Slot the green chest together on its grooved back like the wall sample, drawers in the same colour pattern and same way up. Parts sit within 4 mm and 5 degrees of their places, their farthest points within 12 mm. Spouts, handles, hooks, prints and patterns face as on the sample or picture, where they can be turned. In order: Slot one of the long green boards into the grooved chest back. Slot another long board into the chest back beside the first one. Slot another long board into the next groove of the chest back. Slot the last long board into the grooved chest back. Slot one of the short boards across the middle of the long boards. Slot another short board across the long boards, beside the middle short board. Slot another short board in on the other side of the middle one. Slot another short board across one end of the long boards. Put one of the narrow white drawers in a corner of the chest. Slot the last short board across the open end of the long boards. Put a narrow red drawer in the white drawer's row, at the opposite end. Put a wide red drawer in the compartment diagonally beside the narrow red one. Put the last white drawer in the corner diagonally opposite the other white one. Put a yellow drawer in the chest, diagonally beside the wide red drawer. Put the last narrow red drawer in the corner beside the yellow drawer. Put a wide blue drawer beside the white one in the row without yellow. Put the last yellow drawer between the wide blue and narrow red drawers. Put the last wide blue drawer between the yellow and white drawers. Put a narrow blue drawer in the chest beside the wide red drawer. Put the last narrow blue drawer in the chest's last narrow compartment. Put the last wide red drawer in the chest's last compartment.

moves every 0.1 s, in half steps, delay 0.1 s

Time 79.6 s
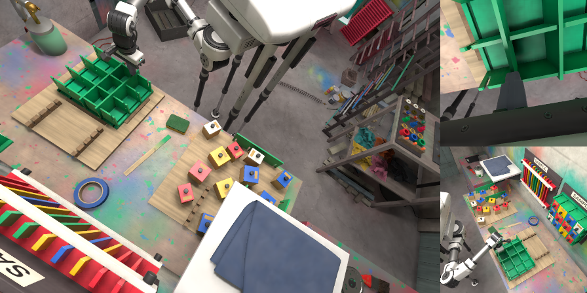C566 R449687398500600499413501550000e473642484

R461494436
R447500413
R442500401
R438500396
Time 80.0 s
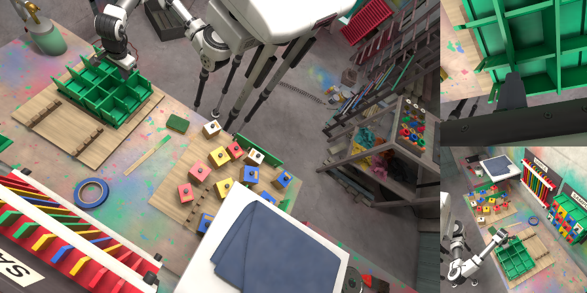C566 R442685386501600500413501550000e464639473

R438500396
R443502404
R450502415
R464500439
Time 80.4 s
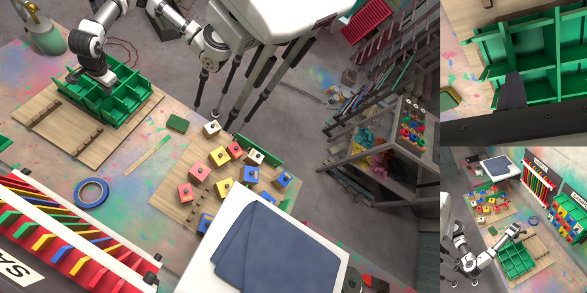C566 R430685366501600500413501550000e452637453

R477500461
R490508482
R494518494
R500528500
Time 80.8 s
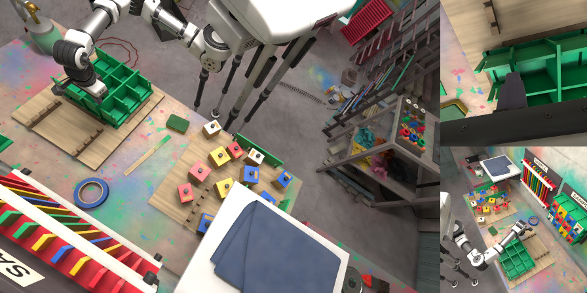C566 R425685357501600500413501550000e449637444

R500532500
R500530500
R500528500
R500530500
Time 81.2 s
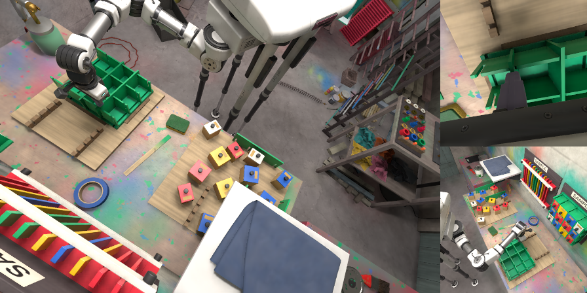C566 R425689357500600499413501550000e448639444

hold
hold
R499518502
R501506503
R504496509
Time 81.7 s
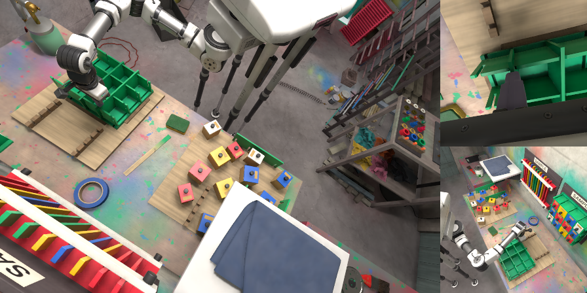C566 R425689357500600499413500550000e448639444

R511490520
R528488544
R540492565
R547498578
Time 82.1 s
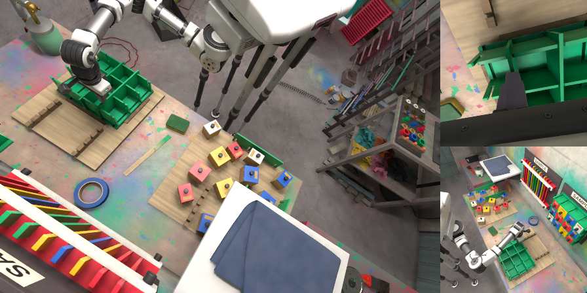C566 R428687362500600499413501550000e450638448

R547500578
R538500562
R525500540
R512508519
